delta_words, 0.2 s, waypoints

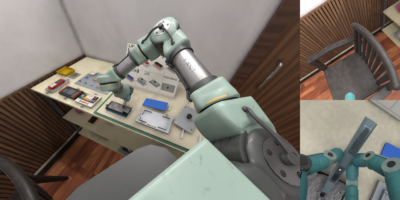R -132 483 496, 16 83 54, 93 5 -36, 9, tips 0 -19 146, 6 7 143, -6 7 144. L -588 242 -77, -60 58 55, 57 -16 80, 142, tips 0 82 147, 71 -41 147, -71 -41 147. Base. Head -33 47. Camera 577, 0 73 68, 100 0 0

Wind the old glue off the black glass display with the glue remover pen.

R left 6 away 2 close 9t500514494i492492495m508492494 L right 0 tipaway 0 B500500500
